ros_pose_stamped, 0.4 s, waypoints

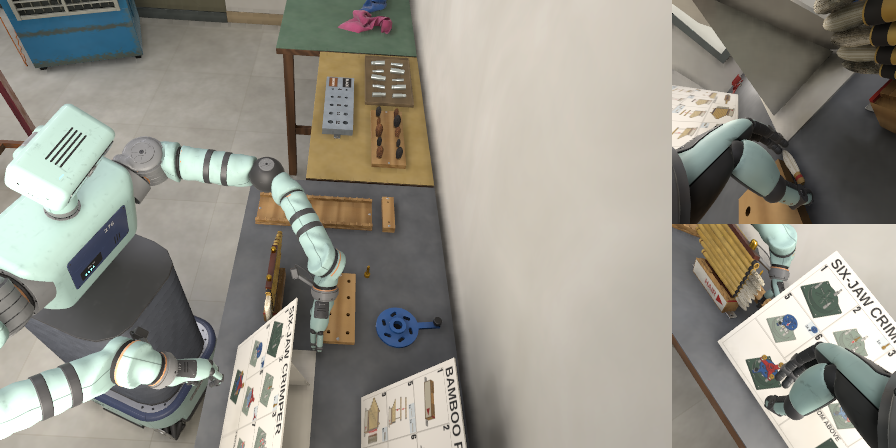R 501 -161 122, 0 1 -100, 85 52 0, 21, tips 13 23 104, 17 57 106, 3 56 105. L 659 72 14, 0 -2 -100, -33 94 -2, 58, tips 13 -4 105, 18 -74 106, 4 -74 106. Base. Camera 837 -374 1063, -20 59 -78, 93 37 5
right_pose: {position: {x: 0.5010, y: -0.1611, z: 0.1224}, orientation: {x: -0.488, y: -0.873, z: -0.002, w: 0.003}}
right_gripper: {position: 0.0210}
right_thumb: {thumb_x: 0.0125, thumb_y: 0.0227, thumb_z: 0.1044}
right_index: {index_x: 0.0172, index_y: 0.0565, index_z: 0.1056}
right_middle: {middle_x: 0.0034, middle_y: 0.0560, middle_z: 0.1053}
left_pose: {position: {x: 0.6593, y: 0.0719, z: 0.0140}, orientation: {x: 0.170, y: -0.985, z: 0.011, w: 0.001}}
left_gripper: {position: 0.0579}
left_thumb: {thumb_x: 0.0127, thumb_y: -0.0035, thumb_z: 0.1050}
left_index: {index_x: 0.0178, index_y: -0.0741, index_z: 0.1058}
left_middle: {middle_x: 0.0037, middle_y: -0.0740, middle_z: 0.1056}
base: {forward: 0.0000, left: 0.0000, turn_left: 0.000}

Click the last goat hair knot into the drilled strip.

right_pose: {position: {x: 0.5008, y: -0.1611, z: 0.1225}, orientation: {x: -0.489, y: -0.872, z: -0.003, w: 0.004}}
right_gripper: {position: 0.0212}
right_thumb: {thumb_x: 0.0122, thumb_y: 0.0223, thumb_z: 0.1044}
left_pose: {position: {x: 0.6594, y: 0.0713, z: 0.0115}, orientation: {x: 0.170, y: -0.985, z: 0.011, w: 0.001}}
left_gripper: {position: 0.0574}
left_thumb: {thumb_x: 0.0128, thumb_y: -0.0036, thumb_z: 0.1050}
left_index: {index_x: 0.0177, index_y: -0.0727, index_z: 0.1058}
left_middle: {middle_x: 0.0037, middle_y: -0.0716, middle_z: 0.1056}
base: {forward: 0.0000, left: 0.0001, turn_left: 0.000}
